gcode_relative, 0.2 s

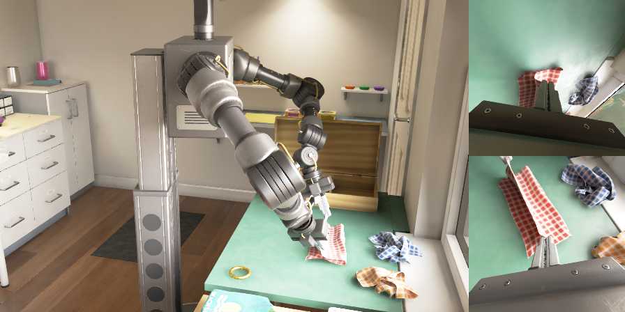R 417 -207 54, 47 45 -76, 86 -44 27, 2. L 466 25 56, 37 -32 -87, 88 -19 44, 2. Base. Camera 209 -1473 742, -4 95 -31, 100 4 1

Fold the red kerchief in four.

T1 G91 G1 X-8.7 Y0.9 Z-9.4 A-0.2 B-1.8 C-0.7 S3.3
T2 G91 G1 X-8.8 Y0.7 Z-9.1 A-0.5 B-2.0 C0.0 S3.3
